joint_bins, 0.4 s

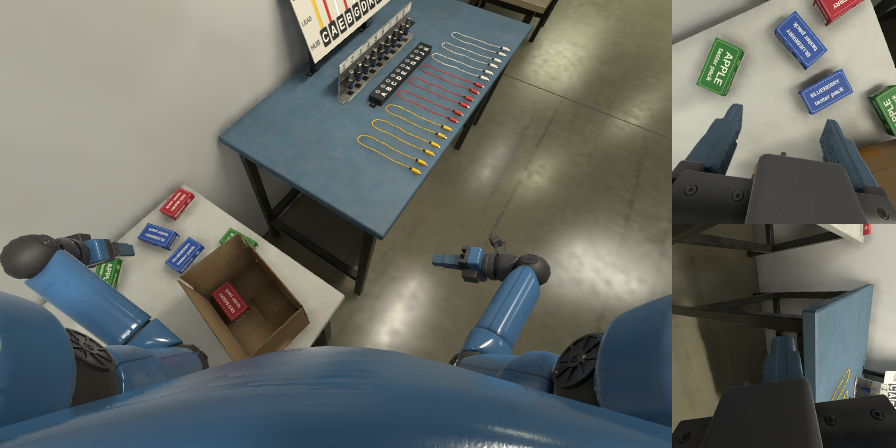R joints 42 1 83 53 -100 164, 420 -285 895, 34 75 -57, 24 52 82, 0. L joints 54 6 111 13 -97 -30, 385 548 1009, 38 13 -91, 34 -94 0, 80. Torso joints 794. Base. Head 0 61. Camera 96 0 1702, 48 0 -88, 0 -100 0

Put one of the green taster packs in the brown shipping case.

128 128 128 128 128 128 0 151 168 45 144 156 70 218 128 128 128 128 128 128
